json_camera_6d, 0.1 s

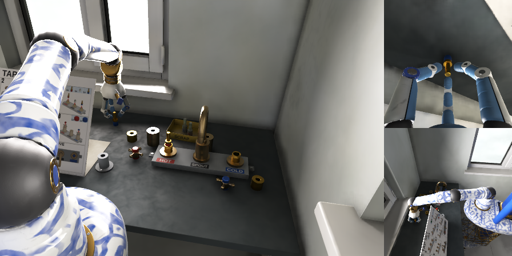R -312 -60 1039, -14 76 63, -99 -13 -7, 29, tips 0 -22 146, 20 11 146, -20 11 146. Base. Camera 564, 6 -85 -52
{"arm": {"position": [-0.312, -0.060, 1.039], "rotation": [-0.023, 0.635, -0.772, -0.989, -0.125, -0.074], "gripper": 0.029, "thumb": [0.000, -0.022, 0.146], "index": [0.020, 0.011, 0.146], "middle": [-0.020, 0.011, 0.146]}, "base": [0.000, 0.000, 0.000]}

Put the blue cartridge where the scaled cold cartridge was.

{"arm": {"position": [-0.313, -0.041, 1.051], "rotation": [-0.024, 0.636, -0.771, -0.989, -0.125, -0.073], "gripper": 0.021, "thumb": [0.000, -0.017, 0.146], "index": [0.016, 0.009, 0.146], "middle": [-0.016, 0.009, 0.146]}, "base": [0.000, 0.000, 0.000]}
